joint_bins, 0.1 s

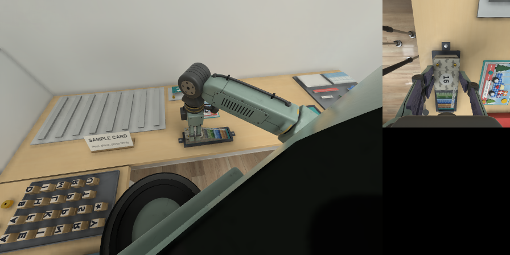R joints 112 96 -75 138 105 -96 -37, 456 -210 871, 0 0 -100, 90 -43 0, 55. Torso joints 606. Base. Head -33 55. Camera 216 -39 1324, 47 -31 -82, -55 -83 0

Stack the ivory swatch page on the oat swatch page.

128 127 127 128 127 128 128 101 128 128 128 128 128 128
